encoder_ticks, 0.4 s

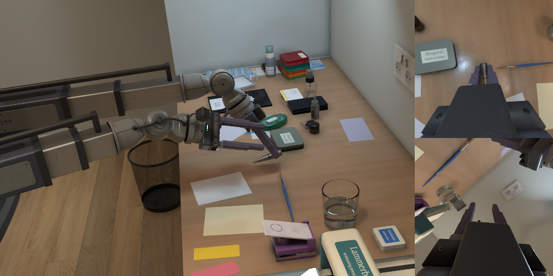R joints -20 61 49 -41 -23 -92, 758 17 174, 95 6 -30, 16 72 67, 40. L joints 3 110 135 14 -61 -7, 813 156 43, 50 -18 -85, -7 -98 17, 16. Torso joints 506. Camera 636 -1059 769, 0 88 -48, 99 -7 -12
1824,61,49,1584,1781,1000,40,2077,110,135,2202,1357,1966,16,506

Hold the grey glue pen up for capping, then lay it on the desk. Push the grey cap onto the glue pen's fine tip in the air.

1824,61,49,1584,1781,1000,40,2043,113,137,2059,1313,2031,0,506
